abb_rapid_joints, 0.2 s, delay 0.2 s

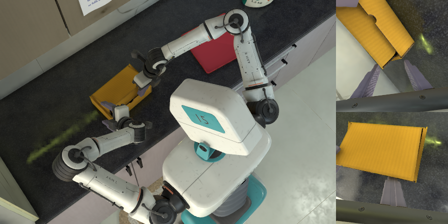R joints 119 28 -123 104 -71 51 66, 476 -60 82, 15 24 -96, 2 -97 -24, 0. L joints 119 22 -130 130 -139 72 4, 505 105 96, 78 0 -63, -55 50 -67, 66. Torso joints 317. Base. Camera -130 371 1619, 28 -27 -92, -70 -71 0
T_ROB_R: MoveAbsJ [118.7,27.5,-122.7,104.4,-70.8,50.9,66.5], vmax, fine, tool0;
T_ROB_R: g_MoveTo 0.0;
T_ROB_L: MoveAbsJ [118.9,21.8,-129.9,129.7,-138.7,71.6,4.0], vmax, fine, tool0;
T_ROB_L: g_MoveTo 66.5;
Set_torso [316.7];
Set_base [0.0,0.0,0.0];

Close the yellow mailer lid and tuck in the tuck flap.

T_ROB_R: MoveAbsJ [119.9,27.7,-122.2,105.0,-70.3,51.8,66.8], vmax, fine, tool0;
T_ROB_L: MoveAbsJ [118.9,21.9,-129.9,129.7,-138.2,71.0,3.5], vmax, fine, tool0;
T_ROB_L: g_MoveTo 66.3;
Set_base [0.1,0.1,0.0];
